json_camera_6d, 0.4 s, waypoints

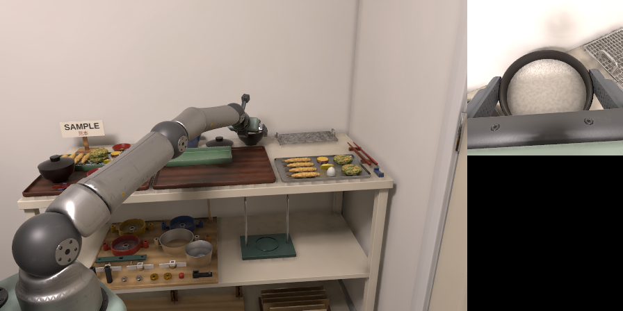R 68 -97 1487, 31 19 93, 94 9 -33, 108. Base. Camera 1333, -4 -93 -37
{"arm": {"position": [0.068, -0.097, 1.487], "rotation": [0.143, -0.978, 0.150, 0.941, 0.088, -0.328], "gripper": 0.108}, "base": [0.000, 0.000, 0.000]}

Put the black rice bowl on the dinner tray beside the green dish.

{"arm": {"position": [0.068, -0.116, 1.480], "rotation": [0.143, -0.978, 0.149, 0.941, 0.087, -0.328], "gripper": 0.097}, "base": [0.000, 0.000, 0.000]}
